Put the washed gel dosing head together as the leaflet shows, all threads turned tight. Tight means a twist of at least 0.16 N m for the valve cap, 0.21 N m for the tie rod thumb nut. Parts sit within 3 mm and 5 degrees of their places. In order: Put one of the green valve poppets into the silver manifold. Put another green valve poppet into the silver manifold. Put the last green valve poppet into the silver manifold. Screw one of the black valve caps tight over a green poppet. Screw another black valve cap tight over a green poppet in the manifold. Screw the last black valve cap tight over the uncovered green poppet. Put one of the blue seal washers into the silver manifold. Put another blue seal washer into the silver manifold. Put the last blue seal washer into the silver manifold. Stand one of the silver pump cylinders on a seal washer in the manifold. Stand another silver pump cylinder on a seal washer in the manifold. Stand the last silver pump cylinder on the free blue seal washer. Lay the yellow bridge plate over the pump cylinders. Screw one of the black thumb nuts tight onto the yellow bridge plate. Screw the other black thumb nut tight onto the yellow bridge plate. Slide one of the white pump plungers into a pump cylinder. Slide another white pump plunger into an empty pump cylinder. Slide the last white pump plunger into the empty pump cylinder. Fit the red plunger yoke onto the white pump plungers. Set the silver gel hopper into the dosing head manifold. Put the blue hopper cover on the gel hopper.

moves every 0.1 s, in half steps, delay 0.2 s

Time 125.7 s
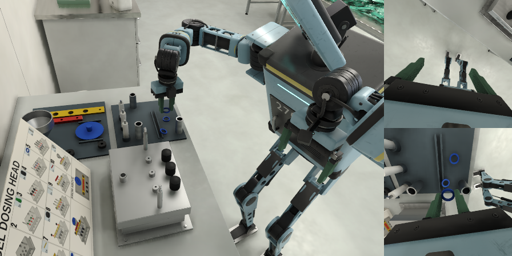C541 R487673468500600500586500551031e504624543 L573624368500600500444500583110e628589317

R510480394498488500500e456504402
R505482396498488500500e464498403
R501482395500488500500
R499482395500488500500
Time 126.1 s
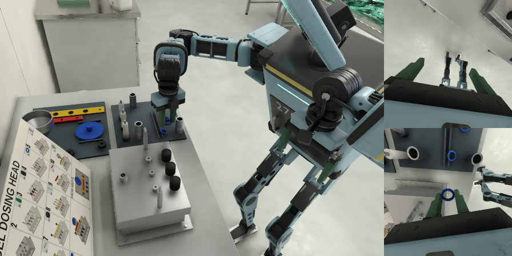C541 R489668442500600500581500559031e495625522 L573624368500600500444500583110e628589317

R497482395500488500500
R493482394498488502500
R491484396498488502500
R489486396498488500500
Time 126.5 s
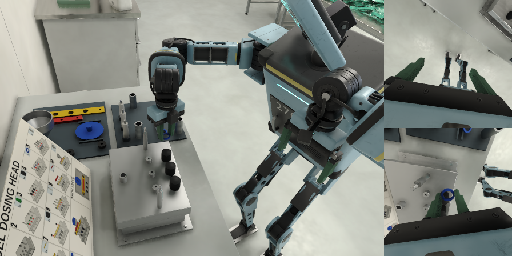C541 R489665422500600500576500565031e491625498 L573624367500600500443500583110e628589317

R489490394500488500500e514478393
R489500394500488502500
R489516400498488502500
R490536408498490502500
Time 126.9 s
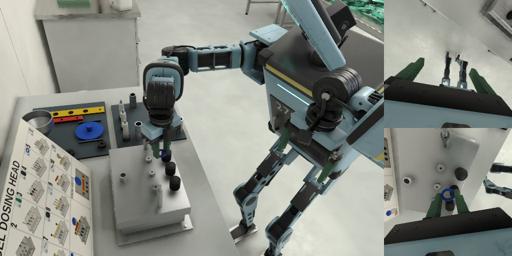C541 R486663400500600501570499572031e494621475 L573624367500600500444500583110e628589317

R492550438500494502500
R494552469
R495542489
R498528498498500500500
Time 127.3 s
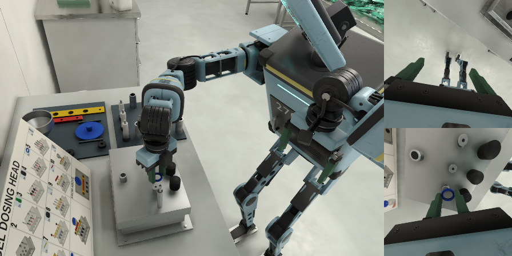C541 R485671385500600501566500575031e499624461 L573624367500600500444500583110e628589317

R500516500
R500510502
hold
R498502500
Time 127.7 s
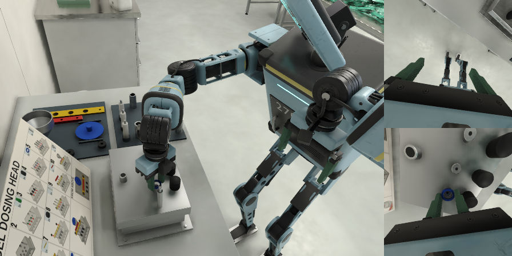C541 R485676385500600500566500575031e500627461 L573624367500600500444500583110e628589317

hold
R500500500
hold
R500502500
R498504498
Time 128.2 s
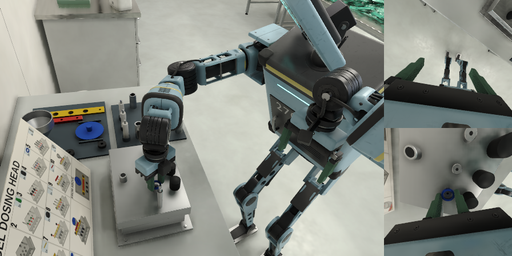C541 R485676385500600500566500575031e500627461 L573624367500600500443500583110e628589317

R498508498
R500510498
R500510500
R500510500
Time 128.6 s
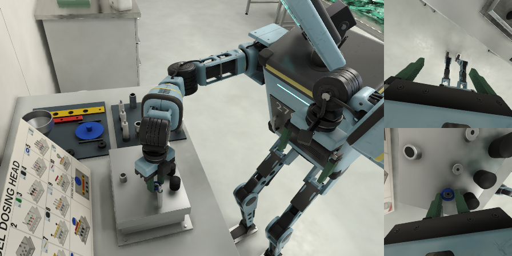C541 R484678385500600500566500575031e500627461 L573624367500600500443500583110e628589317

R500510500
R500510500
R500510500
R500512500
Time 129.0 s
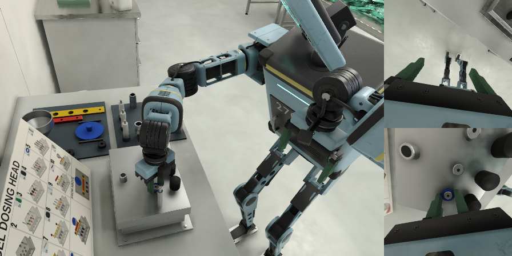C541 R484679385500600500566500575031e500628461 L573624367500600500443500583110e628589317

R500512500
R500510500
hold
hold
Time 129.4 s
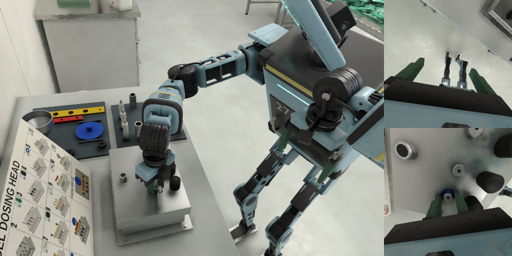C541 R484681385500600500566500575031e500630461 L573624368500600500444500583110e628589317

hold
R500500500
hold
hold
hold
R500500500500500500511
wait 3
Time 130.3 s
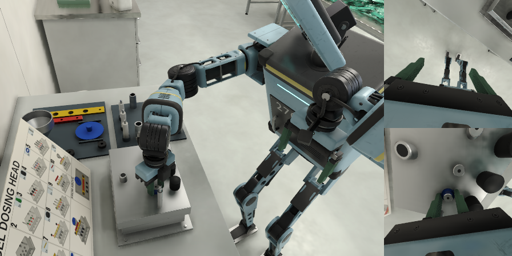C541 R484681385500600500566500575039e500630461 L573624368500600500443500583110e628589317

R500494500
R500478502
R499458510
R500438532500498500500
